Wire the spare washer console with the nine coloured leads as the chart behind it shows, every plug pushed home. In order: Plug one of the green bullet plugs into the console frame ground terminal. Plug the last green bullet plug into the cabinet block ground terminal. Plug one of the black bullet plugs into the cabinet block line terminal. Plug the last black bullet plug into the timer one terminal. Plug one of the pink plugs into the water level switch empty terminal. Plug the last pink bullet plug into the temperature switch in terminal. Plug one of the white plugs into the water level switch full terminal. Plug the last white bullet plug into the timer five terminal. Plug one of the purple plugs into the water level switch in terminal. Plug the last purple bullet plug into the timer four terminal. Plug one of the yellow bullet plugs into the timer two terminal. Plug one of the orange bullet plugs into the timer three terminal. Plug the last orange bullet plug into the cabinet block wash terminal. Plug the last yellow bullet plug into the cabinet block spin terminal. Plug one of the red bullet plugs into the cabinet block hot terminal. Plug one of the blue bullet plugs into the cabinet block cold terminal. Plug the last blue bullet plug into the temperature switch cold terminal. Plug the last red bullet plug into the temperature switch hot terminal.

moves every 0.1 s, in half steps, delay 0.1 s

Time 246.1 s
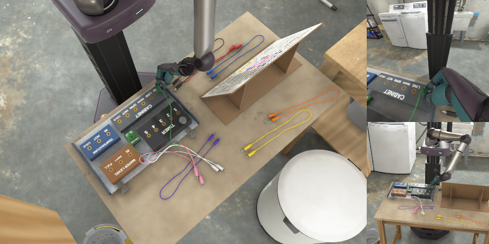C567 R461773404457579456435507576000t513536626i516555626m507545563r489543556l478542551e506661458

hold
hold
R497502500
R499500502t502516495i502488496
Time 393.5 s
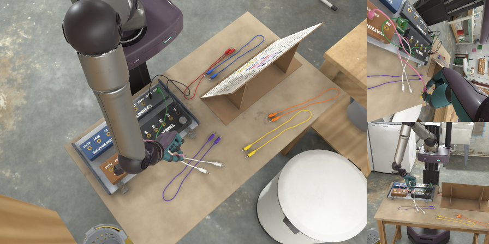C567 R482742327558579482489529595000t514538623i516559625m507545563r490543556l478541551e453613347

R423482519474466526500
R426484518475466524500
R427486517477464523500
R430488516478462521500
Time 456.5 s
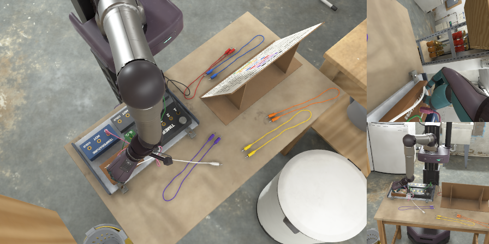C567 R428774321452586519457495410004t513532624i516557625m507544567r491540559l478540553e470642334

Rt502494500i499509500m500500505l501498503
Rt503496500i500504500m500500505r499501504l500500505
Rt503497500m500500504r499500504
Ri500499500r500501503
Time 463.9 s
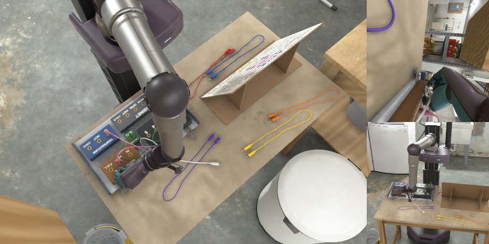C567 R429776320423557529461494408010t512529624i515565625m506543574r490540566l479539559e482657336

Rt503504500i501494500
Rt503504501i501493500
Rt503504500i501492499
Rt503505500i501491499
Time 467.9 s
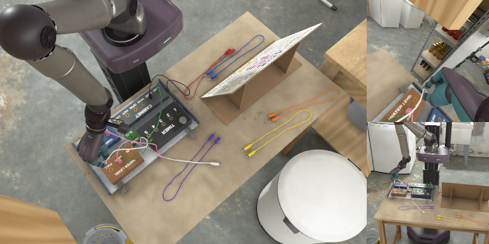C567 R421752325513598486445496417000t512537625i521556627m506545563r490543556l479542551e418616348

R490532507476500454500t508518494
R491536506478500455500
R491546506482500463500
R494554505485500472500t510519494i501481493
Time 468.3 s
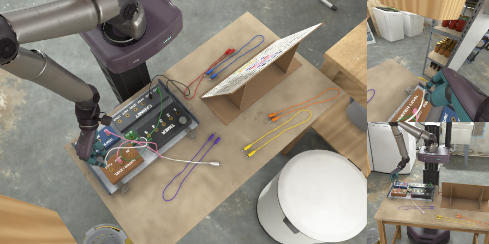C567 R420757326538589474443500418000t510538624i518556627m506545563r490543556l478542551e395628354

R498554503
R499548502t510515495i501486495
R502532501t506511497i502489497
Rt502511497
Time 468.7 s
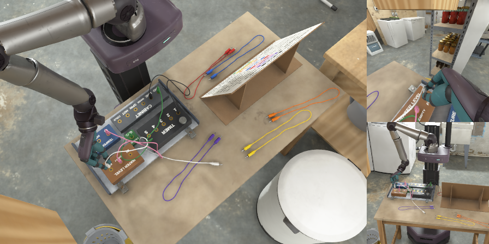C567 R419765326548582468443502418000t516537625i516557627m506545563r490543556l478542551e384641356

Rm500500501r500500501
Rt499512496l500499501
hold
hold
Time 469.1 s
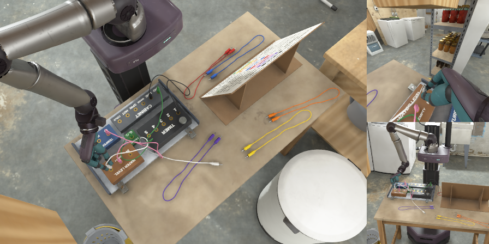C567 R419767326548582468443501418000t517536625i516558627m506545564r490543557l478542551e383644355

hold
hold
hold
R502498501t499511496r500499500
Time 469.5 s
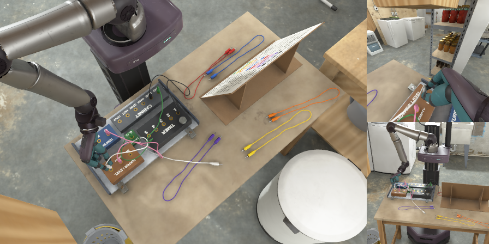C567 R419767326548582468443501418000t516537625i516558627m506545564r490543557l478541552e383644355

hold
hold
hold
R502508501497500508500
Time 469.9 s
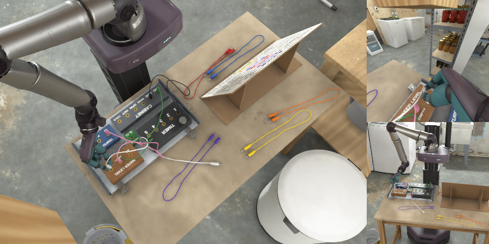C567 R420767326548582468443501418000t514537625i516558627m506545564r490542557l478541552e384643355

R502516501495500514500
R502518501495500514500
R502514501
R502510501
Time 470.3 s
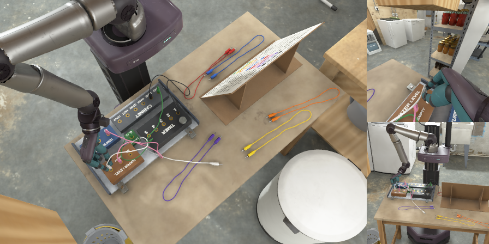C567 R420769326544584467443497418000t514537625i516558627m506545564r490542557l478541552e385647353

Rt501512497i502487496
R502508501t500513496i502485495r500501499
Rt499515495i502483494m500500499l500501499
Rt500517494i503482494
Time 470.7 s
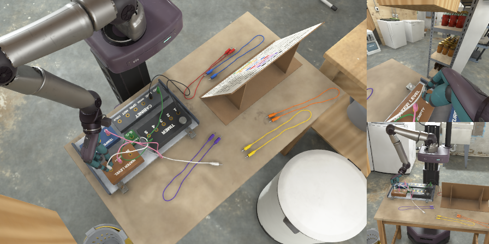C567 R419770326542584466443495418000t515537625i516558627m506545564r490542557l478541552e385648352

Ri504480493
Rt500519493i504479492
hold
Rt501516494i497482493
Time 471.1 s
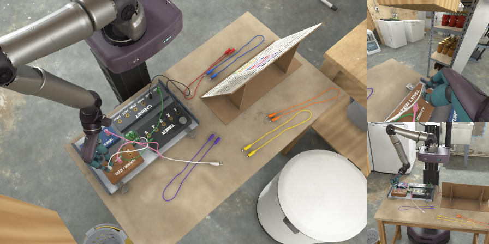C567 R419770326542584466443495418000t514538625i521557627m506545563r490543556l478542551e385648352

Rt504504499i496495498r500500499
Rt505501500i497496499
Rt507504500i500494498
Rt508507498i501492496
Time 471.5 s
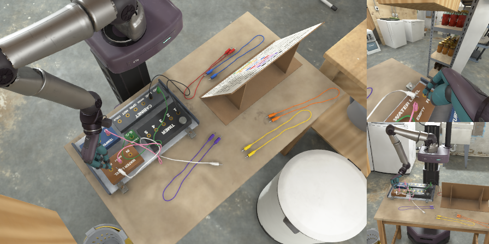C567 R420771326542584466443496418000t508546621i518546624m506545563r490543556l478542551e385649352

Rt507503500i500498499m500500501r500500501
Rt508506499i501496498m500499503r500499503l501499502
R498492503t508510497i501492496
R495482507t507500500i500502500m500499505r500499504l500500503
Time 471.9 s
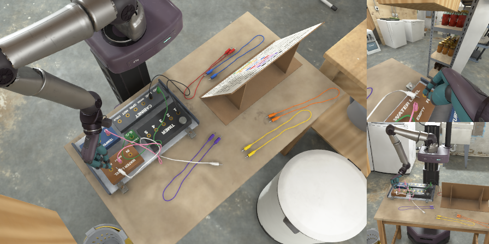C567 R420771326542584466443496418000t508546622i518545623m506545564r490543557l478542551e385649352

R492466511502500501500t506487502i499515503m500499507r500499504l500499503
R488450514504500505500t506481502i499520503m500499507l501498506
R489442512509500511500i499519503m500500505
R491444509515500523500r500500502l501499503
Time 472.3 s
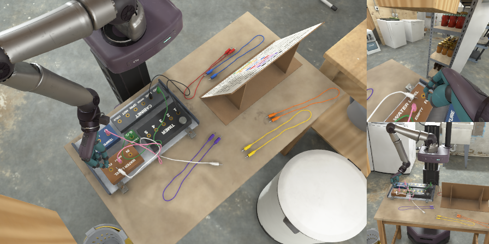C567 R418766327542585467443496418000t511538623i517556625m506543572r490541562l478540556e385643354

R499452504522500531500r500500502l500500502
R504458501528502537500r500500502l500500501
R510464497529502538500t501500501r500500502
R516470494529502538500i500499500
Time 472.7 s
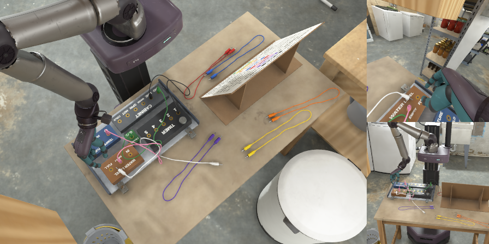C567 R417758328528593477444496417012t514528624i517566626m506543574r490541564l479539560e398628351

R521478491529502538500i499499499r500499501e643444474
R528488488528502537500t501501500r500499501e652460473
R532496486528502537500e661476474
R533504484529502538500i499500500e668490477
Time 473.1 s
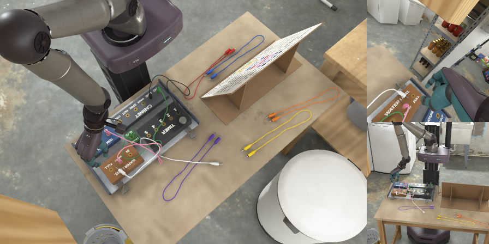C567 R419754327507599493443498418011t515528624i516565625m506543574r490540566l479539560e421617347

R533508484529502538500
R533510484528502540500
R533512484528502540500
R534514483528502540500
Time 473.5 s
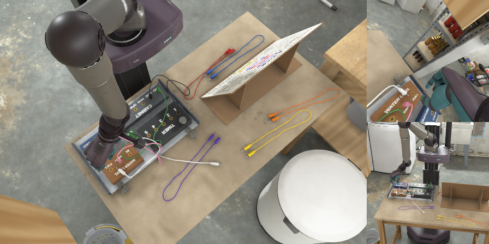C567 R423755325485598509443499418010t515529624i515565625m506543574r490540566l479539560e448616344

R535516481528502537500
R536520484528502537500
R535522485527502534500
R534522487526502533500
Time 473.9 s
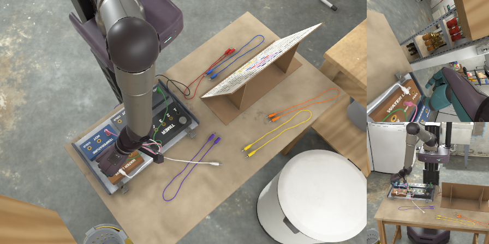C567 R428757322464590524442499419010t515529624i515565625m506543574r490540566l479539560e471623344

R527518490520502527500
R518512496513502516500
hold
hold
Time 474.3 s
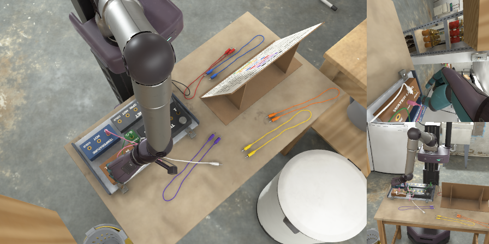C567 R432760321451580535441500419010t515529624i515565625m506543574r490540566l479539560e476630342

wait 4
R497500500
hold
hold
hold
R496512502506500509500
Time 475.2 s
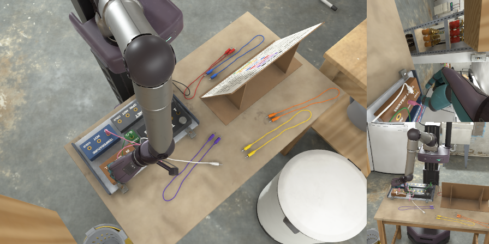C567 R432760321450579536441500419010t515529624i515565625m506543574r490540566l479539560e476631341

R496524502511502520500
R499532502515502528500
R499534502515502530500
R500536503515500530500
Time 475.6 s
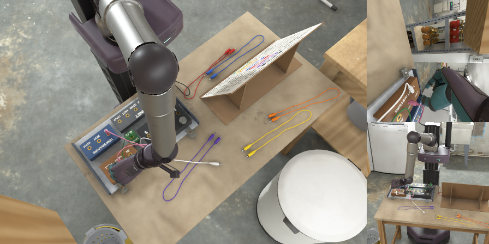C567 R432763321444572540440498420010t515529624i515565625m506543574r490540566l479539560e477637339

R500540503514500529500
R500542503509500521500
R499544502
R499540502
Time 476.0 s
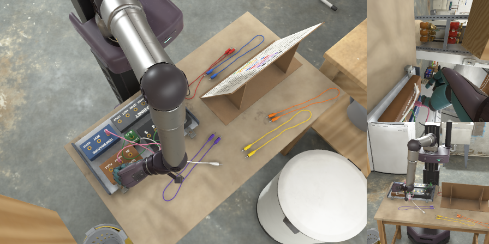C567 R432769321433559546441495420010t515529624i515565625m506543574r490540566l479539560e481651337

R499534502
R499524502
R499518502
hold
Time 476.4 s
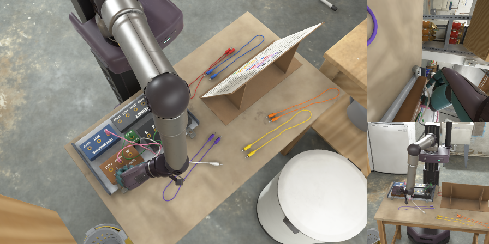C567 R432775321432557546441494420010t513529624i515565625m506543574r490540566l479539560e482658336

hold
Rt503504500i500495500
hold
Rt503505500i501494500
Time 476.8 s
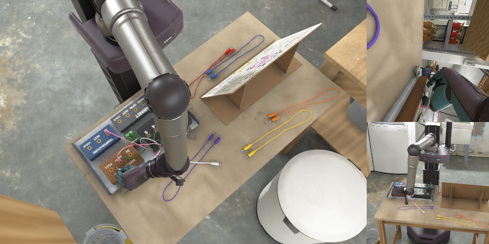C567 R432776321432557546441494420010t512529624i515565626m506543574r490540566l479539560e482658336

Rt503505500i501492499
Ri501492499
Rt502504500i501491499
Rt502505500i501491499
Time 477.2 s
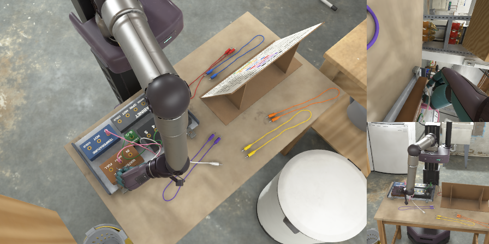C567 R432775321431557546441493420004t512534624i515562627m506543574r490540566l479539560e482659336

Ri501490499
Rt502505500i502488498
Rt503503499i502490497
Rt503509498i503484496m500500498r500501498l500500498
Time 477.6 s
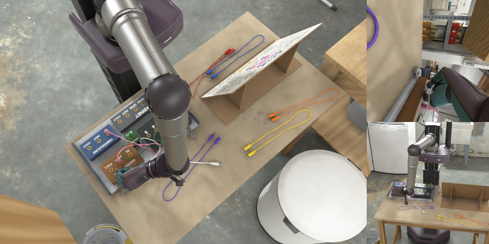C567 R432775321431557546441493420000t513537625i515560628m506543574r490540566l479539560e482659336

Rt503511497i503483495m500500497r500500497l501500497
Rm500500497r500500497
Rm500500497r500500497l501501497
Rt503511497i503483495m500500497r500500497
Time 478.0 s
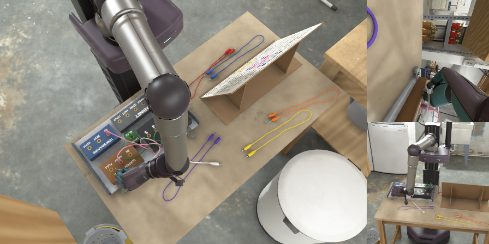C567 R431775321431557546441493420000t513537625i515559627m506544571r490540563l479539557e482659336

hold
Rm500500497r500500497l500500498
hold
Rt503513496i503481494m500500497r500501497l500500498
Rt504517494i504476492m500500497l500501498
R498506506t504518493
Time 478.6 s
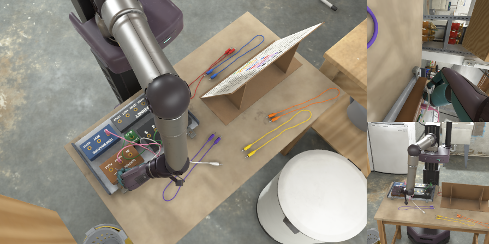C567 R431775321431557546441493420000t513537625i515559627m506544566r490540559l479540553e482659336

R498490503i504476491m500501498r499501499
R499472502i503476491l500501499
R500452500504504491500
R496434499506510487500t504516495i501480493m500501499r500501499e466418503
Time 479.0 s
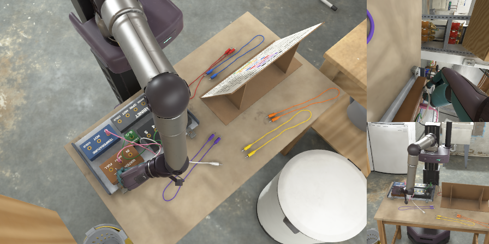C567 R431774321432557546441494420000t512537624i518557627m506545563r490542557l478541552e482657336

R494432498509516477500t504512497i503485495e446408501
R492438497513520468500t503511497i502487496
R492442497513520460500t503512497m500499501
R492446497513518458500r500500501l500500501
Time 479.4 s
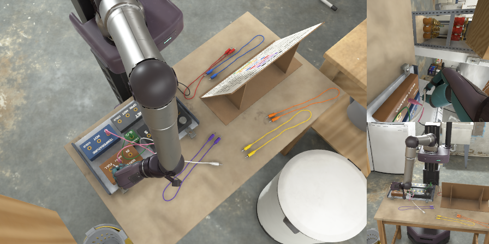C567 R431764321442562553435504424002t512533626i516554626m506545563r490542556l478542551e474642336

R493446500511514456500
R490448500508508454500m500500501
R489450502504502453500
R485454504499496453500t503515496
